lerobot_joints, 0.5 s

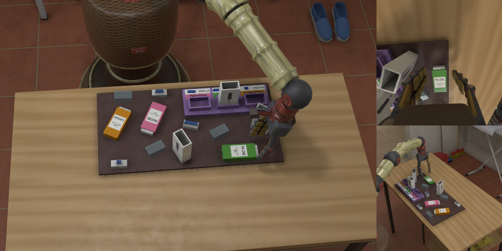R joints -24 61 4 40 -10 82 -56, 781 283 893, -3 -21 -98, 99 -14 0, 73. Torso joints 134. Camera 1551 -171 2442, -49 14 -86, 21 98 4
{"j1.pos": -24.2, "j2.pos": 60.6, "j3.pos": 4.2, "j4.pos": 39.6, "j5.pos": -10.5, "j6.pos": 82.1, "j7.pos": -55.5, "grip.pos": 55, "t1.pos": 134.4}

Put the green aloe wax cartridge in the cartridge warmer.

{"j1.pos": -24.0, "j2.pos": 60.4, "j3.pos": 5.0, "j4.pos": 40.5, "j5.pos": -10.1, "j6.pos": 80.6, "j7.pos": -56.1, "grip.pos": 55, "t1.pos": 134.3}
